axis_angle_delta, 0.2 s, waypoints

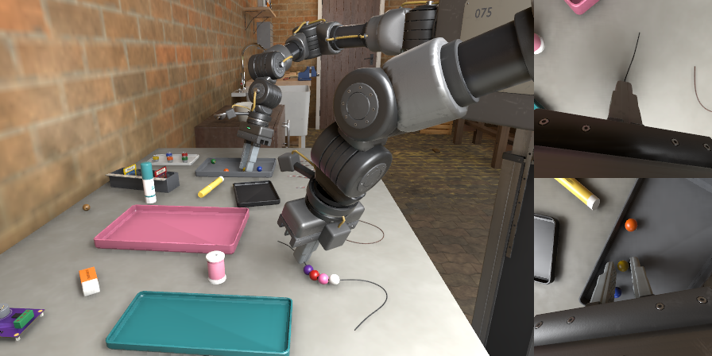R 468 -485 23, 34 6 -94, 18 -98 0, 22. L 557 10 24, 5 -48 -88, -99 -10 0, 0. Base. Camera 808 463 331, -37 -87 -33, -92 40 -2

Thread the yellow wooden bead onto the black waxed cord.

right position: 0.0 0.0 -0.3; rotation: -0.37 -0.64 -0.67 0.2; gripper: 1.0
left position: 0.0 0.0 0.0; rotation: 0.75 -0.39 0.54 0.4; gripper: 0.0
